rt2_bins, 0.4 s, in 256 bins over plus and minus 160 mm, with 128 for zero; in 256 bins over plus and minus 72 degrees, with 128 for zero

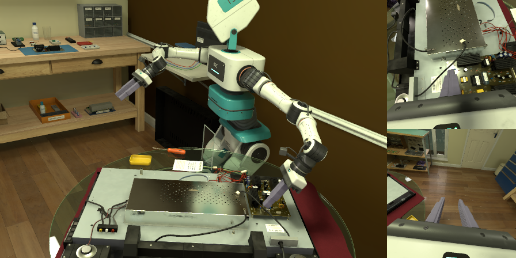R 637 -38 268, 81 12 -58, 14 -99 -1, 44. L 254 774 119, 47 -17 -87, -35 -94 0, 0. Base. Camera 923 1664 888, -34 -84 -42, -94 35 6

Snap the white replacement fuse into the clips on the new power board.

0 128 128 128 128 128 128 168 128 128 120 128 128 128 255 128 128 128
